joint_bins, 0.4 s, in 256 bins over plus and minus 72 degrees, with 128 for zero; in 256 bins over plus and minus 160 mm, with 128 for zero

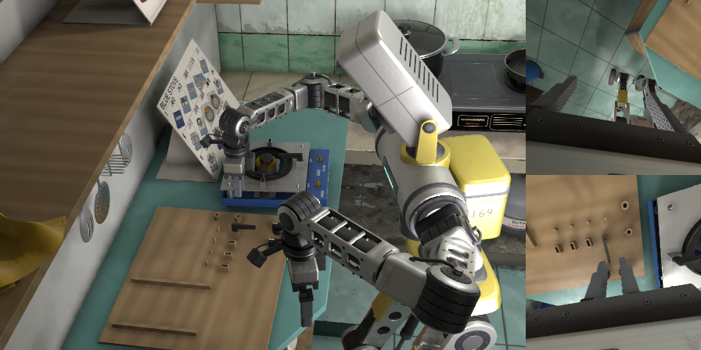R joints 64 62 -62 107 -101 98 57, 426 -302 158, 2 0 -100, -26 -97 0, 20. L joints 146 59 -125 121 -60 90 -127, 340 250 321, 0 0 -100, 0 -100 0, 110. Torso joints 413. Base. Camera 467 1188 1338, -6 -79 -61, -99 11 -5

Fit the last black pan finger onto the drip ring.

119 120 122 120 116 116 129 47 128 128 128 128 128 128 128 255 128 128 128 128
